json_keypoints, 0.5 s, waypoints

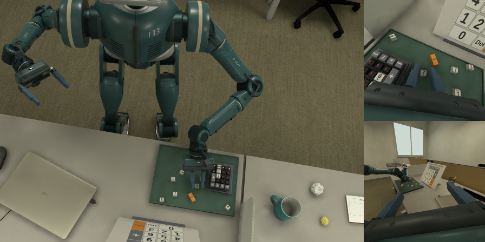R 284 -285 1016, 68 73 -7, 72 -65 25, 110. L 542 242 785, 71 5 -71, 6 -100 0, 27. Base. Camera 889 55 2117, -42 9 -90, 2 100 9
{"right": {"points": [202.0, -371.8, 1024.9, 237.5, -242.4, 1000.0, 330.6, -326.9, 1033.0]}, "left": {"points": [457.0, 236.0, 870.3, 543.1, 218.7, 785.3, 540.1, 265.1, 785.5]}, "base": [0.0, 0.0, 0.000]}

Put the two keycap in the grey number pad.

{"right": {"points": [201.9, -371.8, 1024.8, 237.4, -242.4, 999.9, 330.5, -327.0, 1032.9]}, "left": {"points": [457.0, 236.1, 868.8, 542.5, 227.2, 783.8, 540.6, 256.7, 783.9]}, "base": [-0.1, 0.1, 0.000]}
